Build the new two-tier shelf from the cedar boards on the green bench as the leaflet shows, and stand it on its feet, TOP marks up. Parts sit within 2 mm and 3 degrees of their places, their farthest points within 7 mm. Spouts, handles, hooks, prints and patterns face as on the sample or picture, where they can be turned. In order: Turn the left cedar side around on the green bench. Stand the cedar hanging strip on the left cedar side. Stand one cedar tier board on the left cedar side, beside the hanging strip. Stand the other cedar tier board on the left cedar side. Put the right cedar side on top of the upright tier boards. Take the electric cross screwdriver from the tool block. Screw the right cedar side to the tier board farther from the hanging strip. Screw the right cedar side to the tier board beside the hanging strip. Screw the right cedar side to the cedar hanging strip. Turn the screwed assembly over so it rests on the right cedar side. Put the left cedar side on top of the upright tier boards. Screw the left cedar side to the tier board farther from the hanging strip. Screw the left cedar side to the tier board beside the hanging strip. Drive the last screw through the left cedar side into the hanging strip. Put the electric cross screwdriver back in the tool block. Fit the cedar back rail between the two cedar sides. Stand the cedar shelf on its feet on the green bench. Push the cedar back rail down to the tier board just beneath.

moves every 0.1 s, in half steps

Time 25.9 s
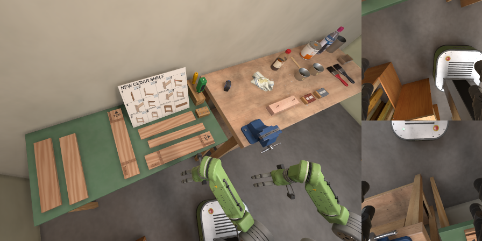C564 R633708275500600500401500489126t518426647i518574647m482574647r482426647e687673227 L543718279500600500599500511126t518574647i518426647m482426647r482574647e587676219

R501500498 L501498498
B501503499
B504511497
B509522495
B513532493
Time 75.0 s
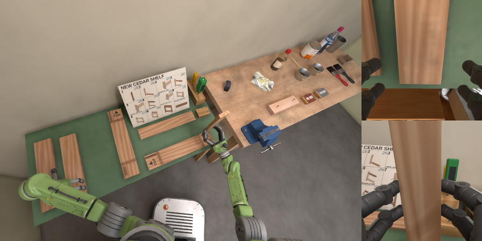C564 R566718346453486587588493546043t518469646i518528646m482530646r482470646e590691224 L386737263500600500592500540101t518558646i518442647m482442647r482558647e457684235

R524530507488512516500
R514532503494506510500
R504530500
R501516498
hold
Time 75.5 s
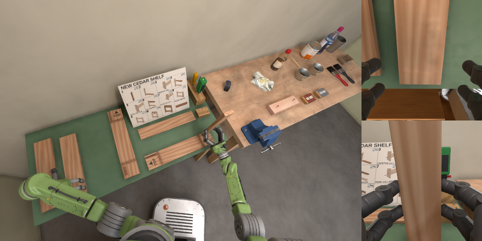C564 R568726347457487589590500543043t518469646i518528646m482530646r482470646e591693226 L386737263500600500592500540101t518558646i518442647m482442647r482558647e457684235

R502498497 L502498497
hold
hold
R501502498497502498500
R502506497495502497500
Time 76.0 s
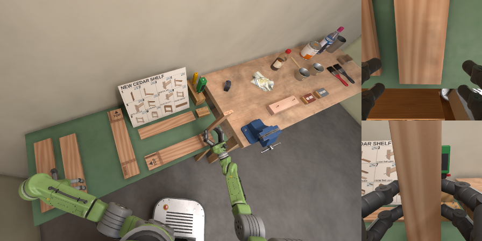C564 R568726347458489590591500542043t518469646i518528646m482530646r482470646e591693226 L386737263500600500592500540101t518558646i518442647m482442647r482558647e457684235

hold
hold
hold
R499504497499500502500
R499508497
R501506498
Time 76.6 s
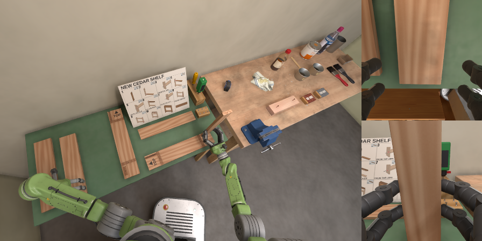C564 R568728347458490590591501542043t518469646i518528646m482530646r482470646e590693225 L386737263500600500592500540101t518558646i518442647m482442647r482558647e457684235

R503502499
R502502497
R502500492
R501498489
R502498492
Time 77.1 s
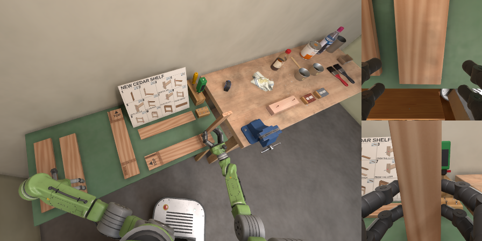C564 R568728346458490590591501542043t518469646i518528646m482530646r482470646e590693225 L386737263500600500592500540101t518558646i518442647m482442647r482558647e457684235

R501498494
R501500494
R500500500494500499500
R500500509487500499500
R501502514484498500500
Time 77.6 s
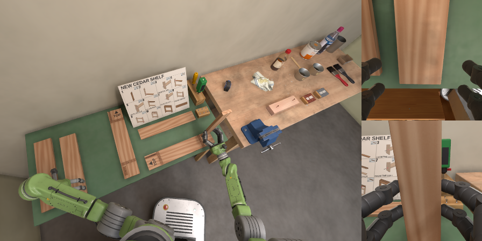C564 R567728347458494591591502542043t518469646i518528646m482530646r482470646e590692224 L386737263500600500592500540101t518558646i518442647m482442647r482558647e457684235

R501504514485498498500
R502504508489500499500
hold
hold
R507498488513502501500
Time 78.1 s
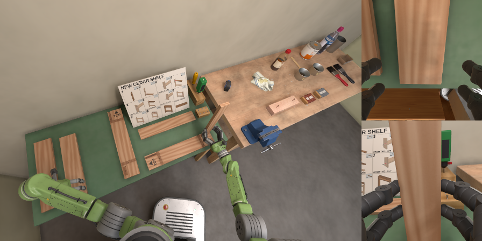C564 R567728349457501590590504543043t519469646i518528646m482530646r482470646e590689226 L386737262500600500592500540101t518558646i518442647m482442647r482558647e457684235

R509494480524504502500
R507492483520502502500
hold
hold
hold
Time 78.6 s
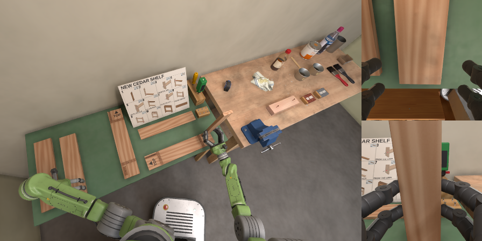C564 R568727346459490591591500542043t518469646i518528646m482530646r482470646e590693224 L386737263500600500592500540101t518558646i518442647m482442647r482558647e457684235

R500494500
R499492502502500501500e502494505
hold
hold
R502498497
hold
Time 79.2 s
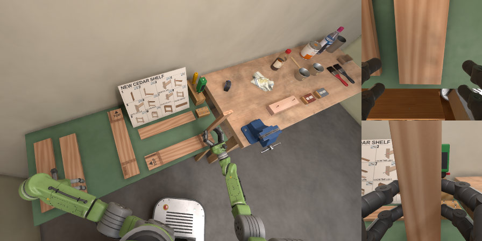C564 R568727347459489590591500542043t518469646i518528646m482530646r482470646e590693225 L386737263500600500592500540101t518558646i518442647m482442647r482558647e457683235

hold
R502502497
R502506497499498497500
R504508497
R503504499500500500500
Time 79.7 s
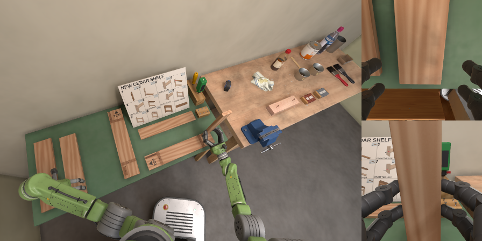C564 R568728347458490590591499542043t518469646i518528646m482530646r482470646e591693225 L386737263500600500592500540101t518558646i518442647m482442647r482558647e457683235

R500502496
R502498492
R503498490
R502498492
R501500494
